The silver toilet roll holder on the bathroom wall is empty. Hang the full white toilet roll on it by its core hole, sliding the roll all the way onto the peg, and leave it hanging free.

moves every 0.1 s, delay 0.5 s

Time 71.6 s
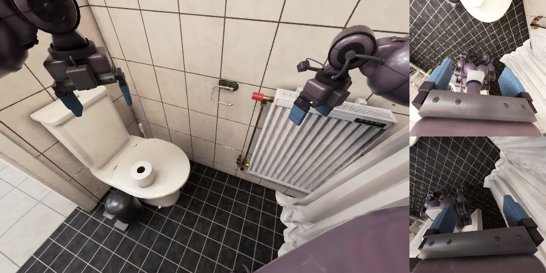C548 R576574336500600500592500539094e644539284 L443554323500600500592500539094e378523267

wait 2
R495501500498502504500
R488504500494506510464
R478507500487511517500
R469508500481517523500
R459509500474522527500
R454509500468527529500
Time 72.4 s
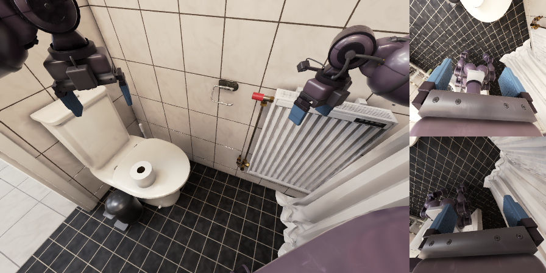C548 R576574336500600500592500539094e644539284 L443554323500600500592500539094e378523267

R451508502463530528500
R450507504459530525500
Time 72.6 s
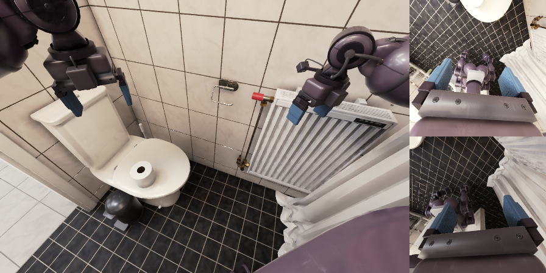C548 R573575336494600496593507535094e644541284 L443554323500600500592500539094e378523267

R449506505457529522500
R449506506455529518500
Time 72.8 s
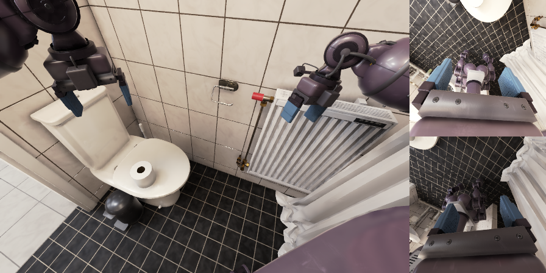C548 R567576336477596485594526522076e642546286 L443554323500600500592500539094e378523267

R449505508453528515500
R449505509451526513500
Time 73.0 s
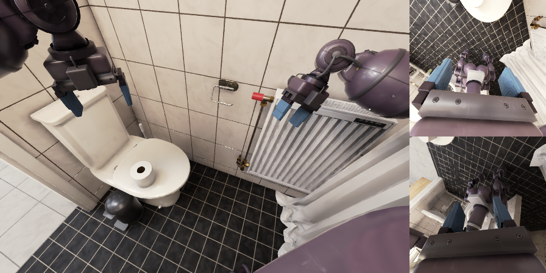C548 R558578336454584471588547496058e638555288 L443554323500600500592500539094e378523267

R448507510450525512500
R447509511449524510500
